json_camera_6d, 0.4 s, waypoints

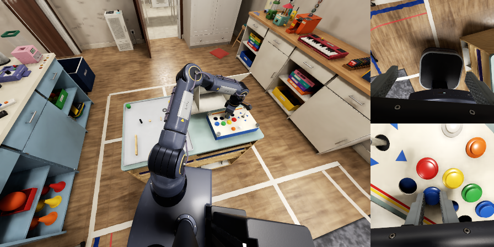R 293 -55 852, 0 55 83, -56 69 -46, 23. L -467 331 233, 0 55 83, 12 -83 55, 110. Base. Head -83 57. Camera 754, 0 -55 -83
{"right": {"position": [0.293, -0.055, 0.852], "rotation": [0.832, 0.463, -0.307, -0.555, 0.693, -0.460], "gripper": 0.023}, "left": {"position": [-0.467, 0.331, 0.233], "rotation": [-0.993, -0.099, 0.067, 0.119, -0.828, 0.547], "gripper": 0.110}, "base": [0.000, 0.000, 0.000], "head": [-1.451, 0.986]}

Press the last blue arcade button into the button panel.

{"right": {"position": [0.293, -0.050, 0.858], "rotation": [0.831, 0.463, -0.308, -0.556, 0.694, -0.458], "gripper": 0.000}, "left": {"position": [-0.467, 0.332, 0.233], "rotation": [-0.993, -0.098, 0.068, 0.119, -0.828, 0.547], "gripper": 0.110}, "base": [0.000, 0.000, 0.000], "head": [-1.449, 0.986]}
